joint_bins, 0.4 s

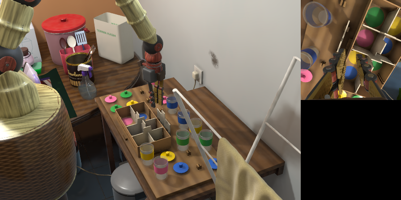R joints -19 31 39 83 0 27 76, 568 183 167, 0 0 -100, -84 -54 0, 22. Torso joints 418. Base. Camera 253 -1132 1085, 18 81 -56, 97 -25 -5

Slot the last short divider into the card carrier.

130 142 123 112 129 133 194 42 128 128 128 128
